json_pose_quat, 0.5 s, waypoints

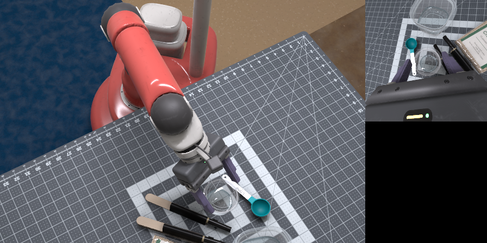R 529 308 861, 29 55 -78, 89 -46 0, 77. Camera 884 277 1836, -45 -8 -89, -22 97 3
{"arm": {"position": [0.529, 0.308, 0.861], "rotation": [0.171, -0.805, -0.491, -0.284], "gripper": 0.077}}

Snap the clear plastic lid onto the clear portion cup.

{"arm": {"position": [0.528, 0.306, 0.853], "rotation": [0.175, -0.805, -0.489, -0.288], "gripper": 0.073}}
